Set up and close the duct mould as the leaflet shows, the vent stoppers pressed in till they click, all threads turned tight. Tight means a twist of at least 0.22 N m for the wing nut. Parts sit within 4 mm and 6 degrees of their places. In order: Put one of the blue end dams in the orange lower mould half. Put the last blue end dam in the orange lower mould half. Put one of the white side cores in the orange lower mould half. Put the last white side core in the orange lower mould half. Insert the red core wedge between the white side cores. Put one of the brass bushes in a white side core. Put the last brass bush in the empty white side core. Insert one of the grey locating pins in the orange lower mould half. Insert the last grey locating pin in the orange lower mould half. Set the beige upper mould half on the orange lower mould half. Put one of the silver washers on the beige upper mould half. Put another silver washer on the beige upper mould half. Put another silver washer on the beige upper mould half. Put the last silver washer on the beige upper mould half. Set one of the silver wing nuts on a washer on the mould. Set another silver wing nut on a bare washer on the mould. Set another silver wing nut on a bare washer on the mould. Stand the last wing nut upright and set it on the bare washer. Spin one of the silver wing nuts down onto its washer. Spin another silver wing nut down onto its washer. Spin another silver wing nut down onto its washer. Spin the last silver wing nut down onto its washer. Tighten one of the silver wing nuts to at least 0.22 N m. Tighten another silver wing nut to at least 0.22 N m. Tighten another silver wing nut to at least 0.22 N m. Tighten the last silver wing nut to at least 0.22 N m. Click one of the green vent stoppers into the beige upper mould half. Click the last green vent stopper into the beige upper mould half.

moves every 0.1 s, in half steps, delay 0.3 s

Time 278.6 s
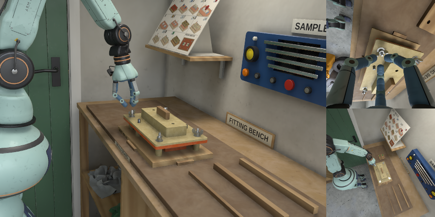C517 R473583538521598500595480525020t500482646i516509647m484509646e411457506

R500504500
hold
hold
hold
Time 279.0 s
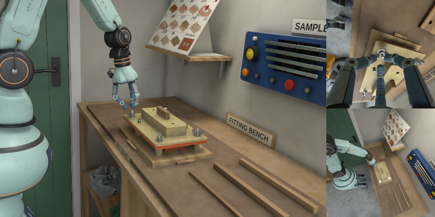C517 R473585538521598500595480525020t500482646i516509647m484509646e412458506

R500514502500496500500
R500528502
R500532502500504500500
R500526502502516500500
R499516504506534499500
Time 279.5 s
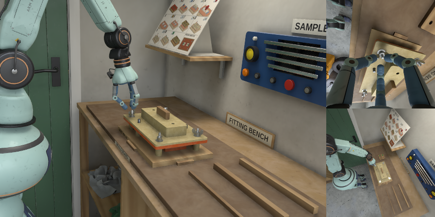C517 R473587538521598500594480527020t500482646i516509647m484509646e414459508

R499504504512550500500
R499500504512558500500
R501500504512562500500
R501500506512560500500
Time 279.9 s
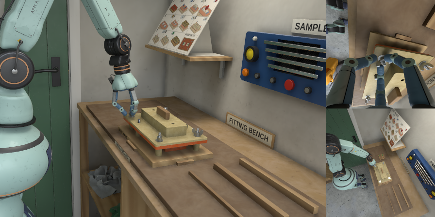C517 R473591539521598500597479509020t500482646i516509646m484509646e417460510

R501500506512560500500m501498500
R501500504512560498500i498504500
R503500505512560498500m502495499
R503500505514560500500i498506501
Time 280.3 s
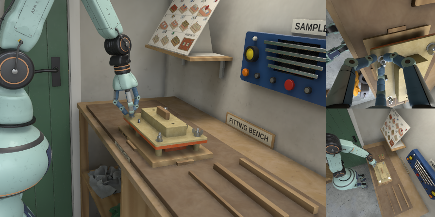C517 R473591540520598500591481463021t500482646i517506646m483512647e417460510

R504500503514560500500m503493499
R504500503512562500500i497507500m503492498
R506500503512560500500i497507500m504491498
R506500503514562500500i497508500m504490497
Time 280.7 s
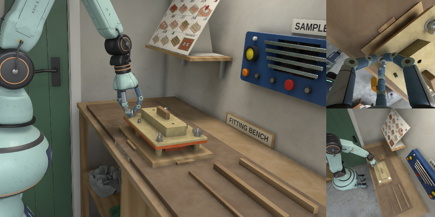C517 R473591541521598500566486426022t500482646i517506647m483513648e417461511

R506498501514560500500m504489497
R506498501512560498500m505488497
R506500501512560498500i498512501m506486496
R504502501512554500500i499516503m505481495
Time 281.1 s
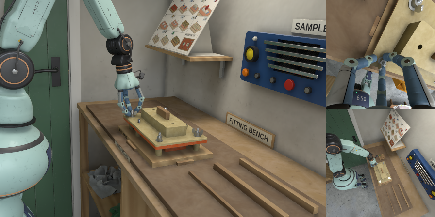C517 R474591541520598500526495404023t500482646i517503646m483516648e418461511

R504502499508542501500i500519504m505478495
R502502500506526501500i501522505m505475494
Ri501523505m506475493
Ri501524505m506474492
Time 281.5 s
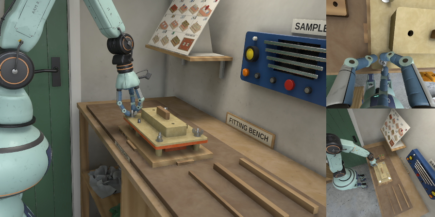C517 R475590541521598500487503401023t500482646i515497643m484521648e418461511

R500504502500502500500i502526504m507472491
Ri502527505m507471491
Ri502528505m508470490
Ri502527504m509471489
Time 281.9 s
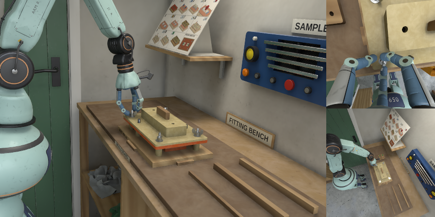C517 R475590541521598500480504402023t500482646i515499644m484519648e418461511

R500504502500498502500i502528504m510472488
R498506502498482502500i503530504m511472488
R496506501494464501500i503531504m511471487
R494506499488444502500i502531503m512470486
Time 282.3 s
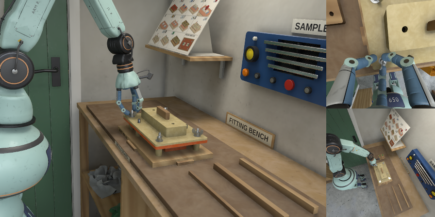C517 R475590541521598500480504402022t500482646i515502645m483516648e418461511

R494506499486428502500i502532503m512470486
R494506497486424502500i502531502m512471485
R494498497486428502500
R498458498489454502500i503526502
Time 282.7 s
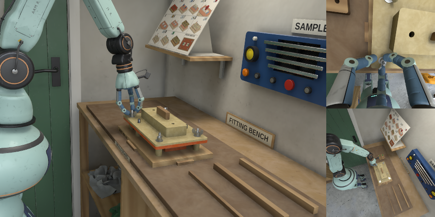C517 R475590541521598499514496401021t500482646i515508646m483511647e417461511

R507416495495478503500i501523501m511479487
R527412482497472508500i497504499m514490490
R548440467492452511500i497483498m498515507
R565472458490440513500i497479498m495521509
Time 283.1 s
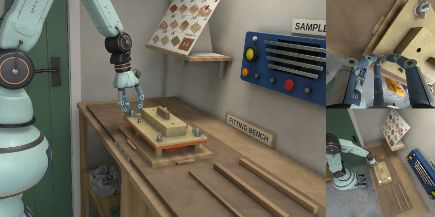C517 R474584540521598500553488416031t500482646i517532649m487489639e411458506

R570494452490434515500i498484498m494520508
R571504450492430515500i500489499m495511504
R573504451494428513500m498505502
R573504451496430514500i501496500
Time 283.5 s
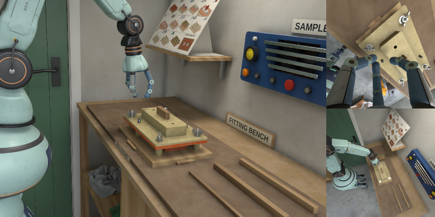C517 R484573533513599501580490441020t500482646i515518647m488501643e415459504

R573506451498428514500
R571506450500428512500i500499500
R571504450500430512500
R571504450502430512500
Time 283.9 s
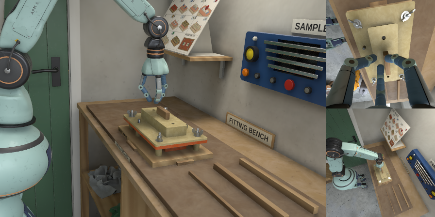C517 R500574522502600501600498490020t500482646i515510647m485509646e430465504

R570504452506430513500
R571504450508430513500
R571508450508430513500
R566518456510436512500
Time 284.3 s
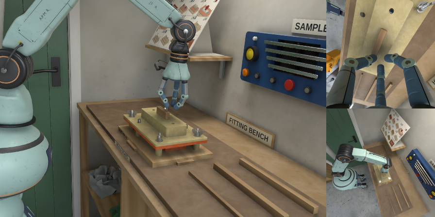C517 R515575511491600500590508542020t500482646i515509647m485509646e445475501

R559528461511444510500
R536538475505464505500
R514540490
R502526498
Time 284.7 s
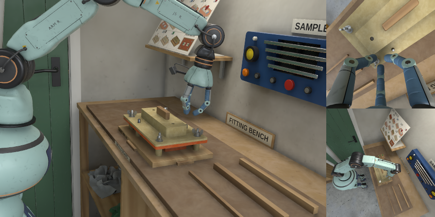C517 R529577501481598501559511580020t500482646i515509647m485509646e460491497

R500508500500500498500
hold
R500498500500500500500
hold
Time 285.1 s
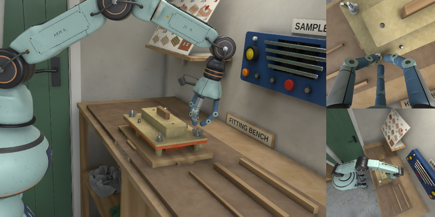C517 R532584498479598500549511586020t500482646i515509647m485509646e463495496

hold
R498514500502496500500
R498528500502494500500
R498532498500500500500
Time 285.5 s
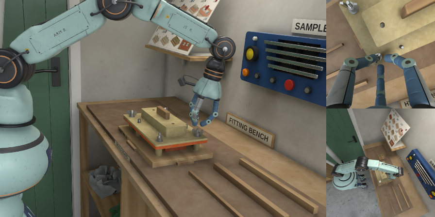C517 R532584498479598500549510586020t500482646i515509647m485509646e463495496

R500526500496512499500
R502516500492534501500
R504506503490552500500
R506502503488558500500
